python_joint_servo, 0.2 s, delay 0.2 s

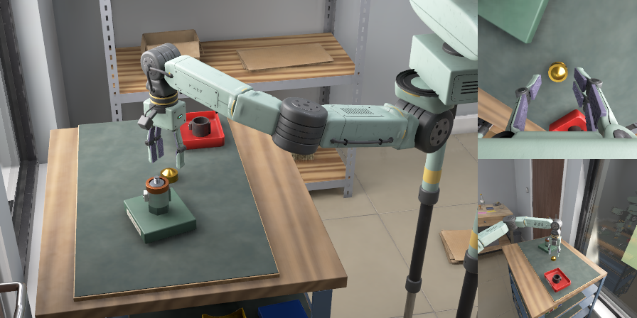R joints -28 106 87 79 75 96 -99, 793 -133 76, 0 0 -100, 72 -69 0, 58. Torso joints 618. Camera 908 1345 985, -16 -83 -53, -98 19 0
arm.servo_j([-0.483, 1.848, 1.522, 1.378, 1.306, 1.674, -1.725])
arm.gripper.move(0.058)
torso.move(0.618)

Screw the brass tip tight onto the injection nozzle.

arm.servo_j([-0.481, 1.839, 1.528, 1.381, 1.312, 1.663, -1.725])
